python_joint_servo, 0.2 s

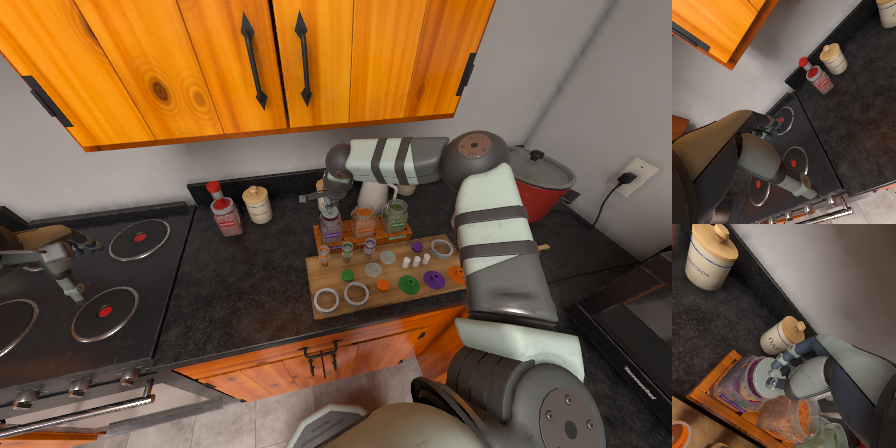R joints 118 32 52 88 58 11 -17, 614 -245 174, 0 0 -100, 95 -32 0, 10, tips 13 27 105, 20 49 105, 5 51 105, -9 36 47. L joints 170 35 31 119 48 -16 -18, 472 231 350, 0 0 -100, -100 0 0, 81, tips 13 10 103, 18 -89 104, 3 -89 105, -11 -90 102. Torso joints 825. Base. Camera 127 -34 668, 61 -30 -73, -43 -90 0
right.servo_j([2.065, 0.559, 0.916, 1.536, 1.007, 0.187, -0.302])
right.gripper.move(0.010)
right.move_thumb(0.013, 0.027, 0.105)
right.move_index(0.020, 0.049, 0.105)
right.move_middle(0.005, 0.051, 0.105)
right.move_ring(-0.009, 0.036, 0.047)
left.servo_j([2.966, 0.612, 0.533, 2.075, 0.831, -0.281, -0.321])
left.gripper.move(0.081)
left.move_thumb(0.013, 0.010, 0.103)
left.move_index(0.018, -0.089, 0.104)
left.move_middle(0.003, -0.089, 0.105)
left.move_ring(-0.011, -0.090, 0.102)
torso.move(0.825)
base.move(0.000, 0.000, 0.000)

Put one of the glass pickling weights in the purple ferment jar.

right.servo_j([2.062, 0.550, 0.914, 1.523, 1.013, 0.193, -0.289])
right.gripper.move(0.000)
right.move_thumb(0.014, 0.039, 0.101)
right.move_index(0.019, 0.043, 0.103)
right.move_middle(0.005, 0.046, 0.103)
left.servo_j([2.968, 0.613, 0.533, 2.077, 0.832, -0.282, -0.320])
